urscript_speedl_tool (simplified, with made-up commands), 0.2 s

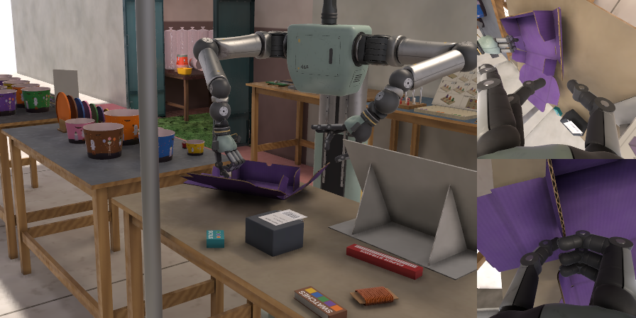R -37 584 2001, 11 99 -8, 83 -13 -54, 0, tips 0 0 145, 23 11 108, 0 12 108, -23 11 108. L 319 450 1816, -65 74 16, 61 63 -48, 35, tips 0 27 145, 23 -96 135, 0 -26 146, -23 -103 129. Base. Camera 625, 0 25 97, 100 -1 0

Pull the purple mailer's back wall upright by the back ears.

right: speedl(in_tool([0.001, -0.001, -0.010, 0.08, -0.20, 0.06]), a=5)
right: rq_move(254)
right: set_thumb([0.000, 0.000, 0.000])
right: set_index([0.000, 0.000, 0.000])
right: set_middle([0.000, 0.000, 0.000])
right: set_ring([0.000, 0.000, 0.000])
left: speedl(in_tool([-0.051, -0.083, 0.111, -0.61, 0.05, -0.04]), a=5)
left: rq_move(184)
left: set_thumb([0.000, 0.000, 0.000])
left: set_index([0.000, 0.000, 0.000])
left: set_middle([0.000, 0.000, 0.000])
left: set_ring([0.000, 0.000, 0.000])
set_base([0.000, 0.000, 0.00])
